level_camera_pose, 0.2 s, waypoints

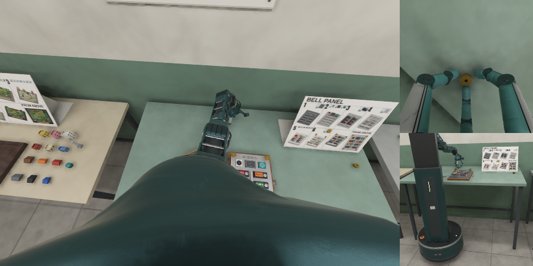R 181 773 510, 0 100 -1, -91 0 -42, 38, tips 0 -27 153, 24 14 152, -24 14 153. Base. Head -7 62. Camera 1641, 0 88 47, 100 0 0
R545693377500600499409500458038t500500500i500500500m500500500 B500500500 E500500

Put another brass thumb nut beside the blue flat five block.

R545693377500600500409500458038t500499500m501500500
